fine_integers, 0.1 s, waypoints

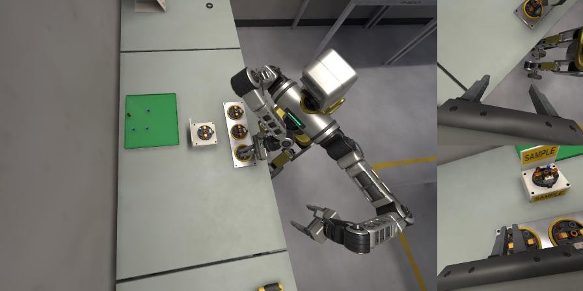R 356 -34 79, 62 -38 -69, -52 -85 0, 11. L 379 306 177, 0 -42 -91, -100 -1 0, 84. Base. Camera 700 61 953, -29 -21 -93, -77 63 10
35650,-3425,7912,26077,-7283,11147,1136,37897,30587,17723,19882,-19780,4369,8387,0,0,0

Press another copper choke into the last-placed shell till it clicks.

35472,-3371,6859,26096,-7302,11077,0,37892,30589,17721,19734,-19858,4294,8387,15,-4,1
